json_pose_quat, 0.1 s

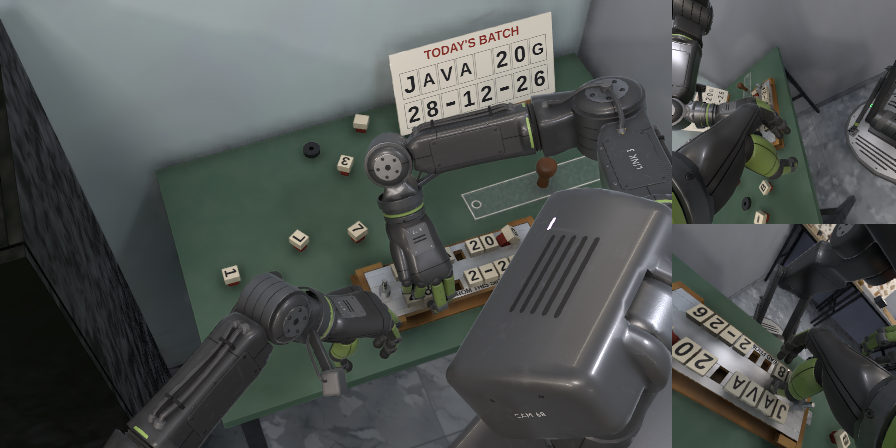R 356 -233 46, -1 -1 -100, -92 39 0, 33, tips 15 22 125, 24 70 125, 7 71 125, -10 42 59, -21 39 53. L 325 -56 126, 1 0 -100, 30 95 0, 38, tips 15 -21 125, 24 -73 126, 6 -73 126, -10 -40 66, -21 -40 59. Base. Camera -29 304 1130, 43 -40 -81, -73 -68 -5
{"right": {"position": [0.356, -0.233, 0.046], "rotation": [0.005, 0.550, -0.835, 0.000], "gripper": 0.033, "thumb": [0.015, 0.022, 0.125], "index": [0.024, 0.070, 0.125], "middle": [0.007, 0.071, 0.125], "ring": [-0.010, 0.042, 0.059], "little": [-0.021, 0.039, 0.053]}, "left": {"position": [0.325, -0.056, 0.126], "rotation": [0.003, 0.151, 0.988, 0.002], "gripper": 0.038, "thumb": [0.015, -0.021, 0.125], "index": [0.024, -0.073, 0.126], "middle": [0.006, -0.073, 0.126], "ring": [-0.010, -0.040, 0.066], "little": [-0.021, -0.040, 0.059]}, "base": [0.000, 0.000, 0.000]}

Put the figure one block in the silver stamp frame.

{"right": {"thumb": [0.015, 0.023, 0.124], "ring": [-0.010, 0.041, 0.063], "little": [-0.022, 0.040, 0.056]}, "left": {"thumb": [0.015, -0.020, 0.125], "index": [0.023, -0.074, 0.126], "middle": [0.006, -0.074, 0.126], "little": [-0.022, -0.040, 0.058]}}
